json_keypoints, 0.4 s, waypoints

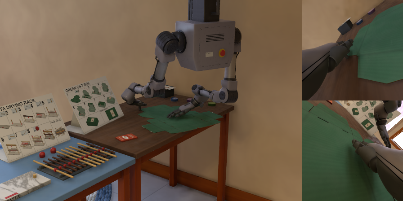R 341 -108 777, 7 13 -99, 47 87 14, 29, tips 56 104 74, 30 143 97, 5 152 103, -20 145 98, -43 119 90. L 593 97 798, 14 -17 -98, -62 75 -22, 9, tips 56 -104 74, 30 -143 97, 5 -113 126, -20 -142 102, -44 -121 87. Base. Camera -1818 1454 1707, 82 -50 -28, -52 -85 0
{"right": {"points": [333.0, -123.1, 895.5, 329.8, -129.5, 773.2, 352.7, -86.7, 780.2], "thumb": [55.7, 103.6, 74.2], "index": [30.3, 143.0, 96.7], "middle": [5.0, 152.4, 102.5], "ring": [-20.1, 144.8, 97.7], "little": [-43.5, 118.7, 89.6]}, "left": {"points": [575.8, 117.1, 915.4, 583.9, 108.2, 795.1, 602.2, 86.2, 801.6], "thumb": [55.5, -103.7, 74.2], "index": [30.3, -143.5, 96.7], "middle": [5.0, -112.7, 125.9], "ring": [-19.7, -141.6, 101.6], "little": [-44.1, -121.2, 86.8]}, "base": [0.0, 0.0, 0.000]}

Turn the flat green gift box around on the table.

{"right": {"points": [332.8, -122.0, 898.9, 328.9, -129.1, 776.9, 350.7, -88.1, 782.8], "thumb": [55.7, 103.7, 74.6], "index": [30.3, 143.3, 96.9], "middle": [5.0, 148.5, 107.9], "ring": [-19.7, 144.4, 98.3], "little": [-44.5, 121.7, 85.6]}, "left": {"points": [572.5, 116.6, 916.5, 578.7, 109.1, 795.9, 598.0, 86.1, 802.3], "thumb": [55.6, -103.7, 74.6], "index": [30.2, -143.5, 96.7], "middle": [5.0, -116.6, 122.9], "ring": [-19.6, -143.6, 98.7], "little": [-44.3, -122.1, 85.3]}, "base": [0.0, -0.1, 0.000]}
